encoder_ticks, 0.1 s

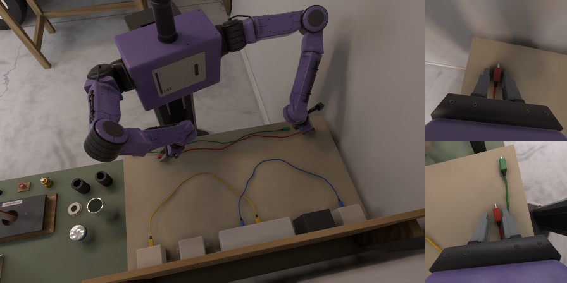R joints 111 14 43 130 -55 -87 53, 250 -171 20, -16 -51 -85, -96 29 1, 30. L joints 126 67 19 117 27 86 108, 428 475 18, 16 56 -81, 96 -28 0, 30. Torso joints 795. Base. Camera 750 -182 1043, -40 20 -89, 45 89 0
3312,2206,2542,3529,1425,1063,2649,30,3486,2816,2261,3375,2360,3022,3273,30,795,0,0,2048

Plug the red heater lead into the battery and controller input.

3309,2205,2537,3530,1416,1066,2652,30,3487,2815,2261,3376,2361,3023,3273,30,795,0,0,2048
